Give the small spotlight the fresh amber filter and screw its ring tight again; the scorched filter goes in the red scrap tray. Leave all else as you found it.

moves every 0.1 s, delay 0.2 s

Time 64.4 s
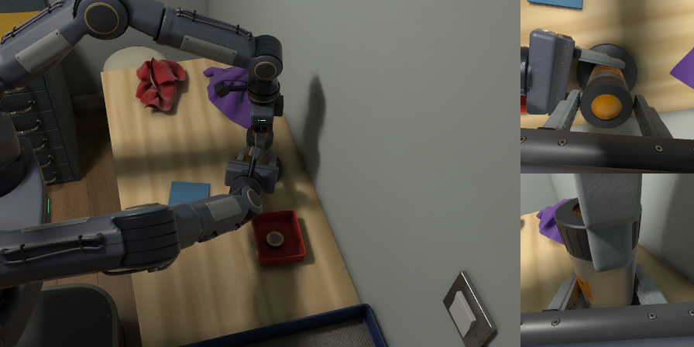C551 R513763481517535592598500482060e467695376 L513746477500600500489500599067e438661476

L499499500500440500500
L498499500500441500500
L498499500500441500500
L499499500500441500500
L499499499500440500500
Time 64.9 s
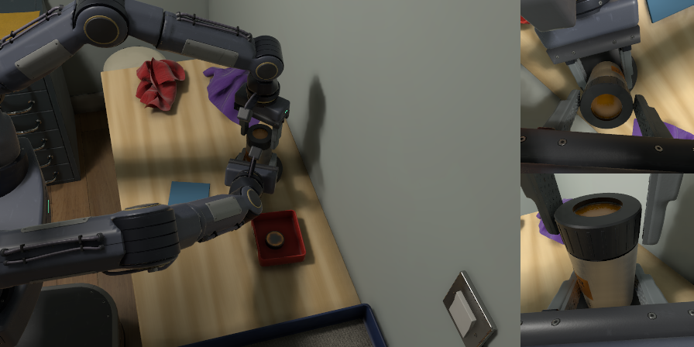C551 R513763481517535592598500482060e467695376 L513746477500600500408500540067e439661470

L499499500500440500500
L499499500500440500500
L499499500500441500500
L499499500500444500500
L499499500500462500500
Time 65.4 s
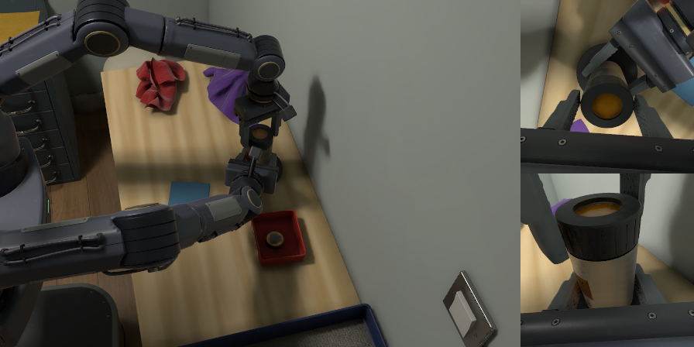C551 R513763481517535592598500482060e467695376 L513746477500600500420500440067e439662464

L499499500501480499500
L499499500501493499500
L498499500500498500500
hold
hold
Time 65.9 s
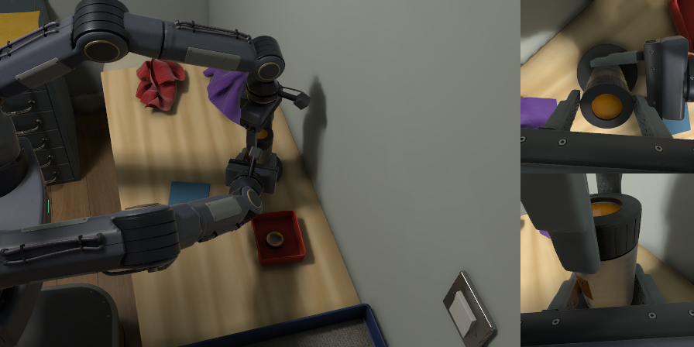C551 R513763481517535592598500482060e467695376 L513746476500600500456500410067e439662460

L499499500500503500483
L499499500500510500500
L499500500500528500500
L499500500500547500500
L499499500500556500500
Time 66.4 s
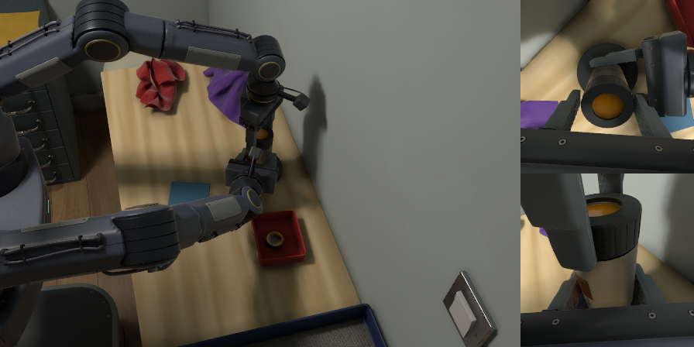C551 R513763481517535592598500482060e467695376 L513746476500600500448500415060e440662461

L499499500500558500500
L499499500500560500500
L499499500499560500500
L498499500499560500500
L498499500499559500500
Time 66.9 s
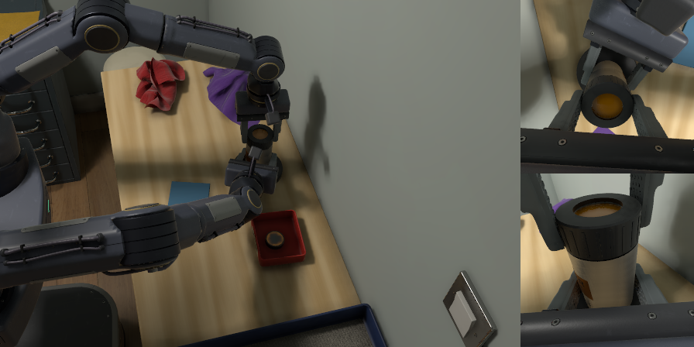C551 R513763481517535592598500482060e467695376 L513746477500600501400500497059e439661466

L498499500500559500500
L498499500500559500500
L498499500500559500500
L498499500500559500500
L498499500500559500500
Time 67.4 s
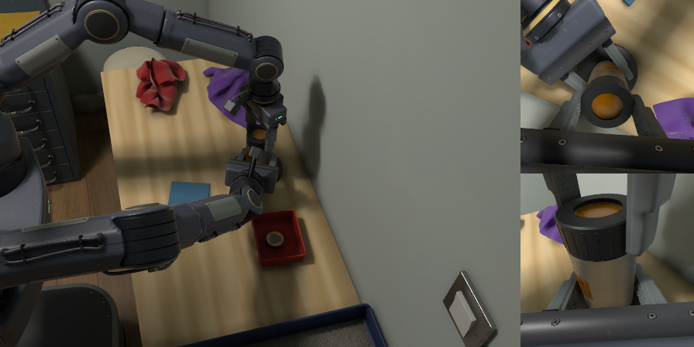C551 R513763481517535592598500482060e467695376 L513746476500600500448500585059e438661472

L498499500500560500500
L498499500500560501500
L498499501500557501500
L498499501500546500500
L498499501500535500500
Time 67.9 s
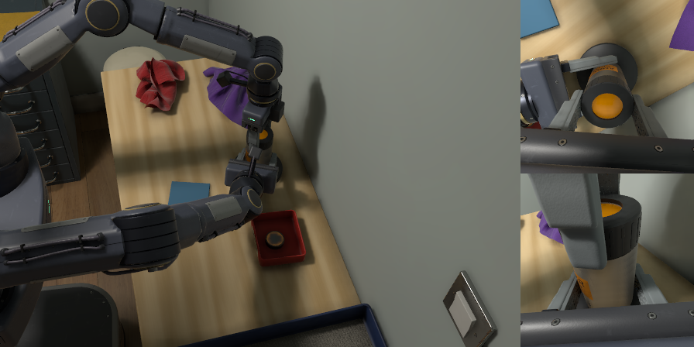C551 R513763481517535592598500482060e467695376 L513746476500600500548500588059e438662478

L498499501500528500500
L498499501500527500500
L498499501500527500500
L498499501500527500500
L498499501500527500500
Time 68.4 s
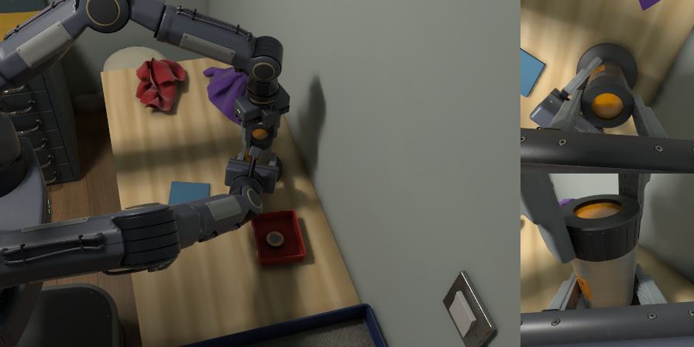C551 R513763481517535592598500482060e467695376 L513746476500600500589500545059e438663482

L498499501500527500500
L498499501500527500500
L498500501500526500500
R499499500 L499499500500496500500
hold
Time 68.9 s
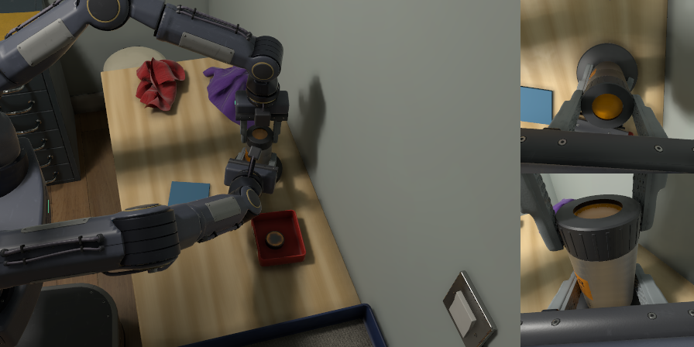C551 R513763481518535592598500481060e467695376 L513746477500600500600500500060e437664484

R499499500500500500500
hold
hold
L499499498500504500500
L499499498500509500500
L499499498500512500500
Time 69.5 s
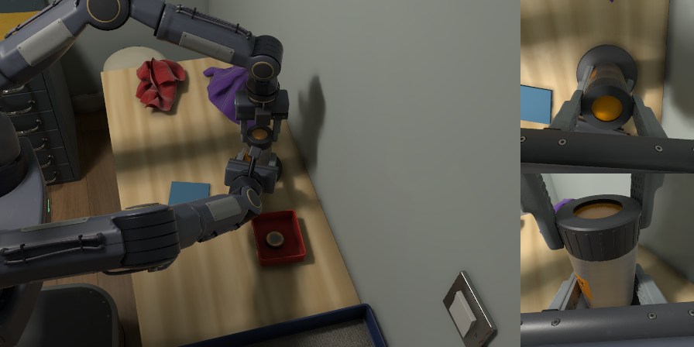C551 R513763481517535592598500482060e467695376 L513746477500600500600500508059e437664484

L499499498500512500500
L499499498500509500500
hold
hold
R499499500500499500510 L499499498499502500511
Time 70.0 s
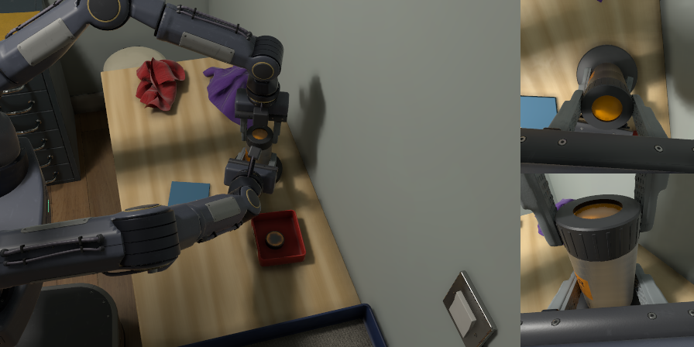C551 R513763481518535592598500480060e467695376 L513746477500600500600500493059e438665485

hold
hold
L499499498500502500500
hold
hold
